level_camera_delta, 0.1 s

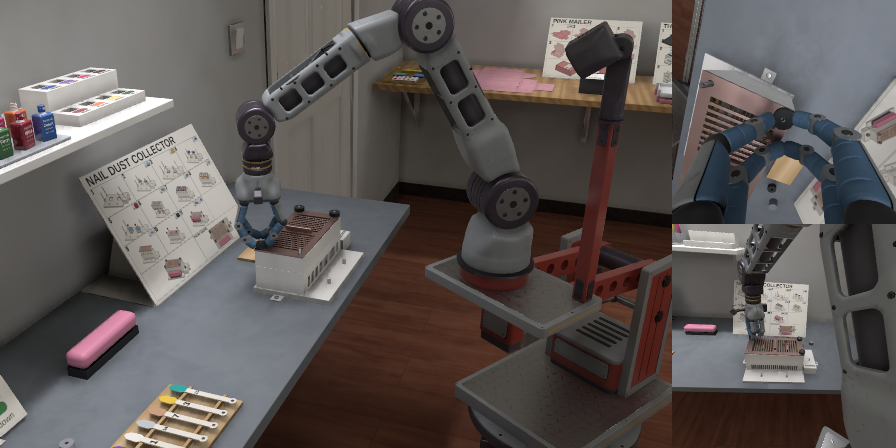R -159 634 1367, 0 100 0, -99 0 -13, 16, tips 18 -16 146, 18 16 146, -18 5 142, -18 -5 142. Base. Camera 1530, 0 40 92, 100 0 0

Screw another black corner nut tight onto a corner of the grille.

R503500500500520500485t500527485i500461477m500475483r500526483
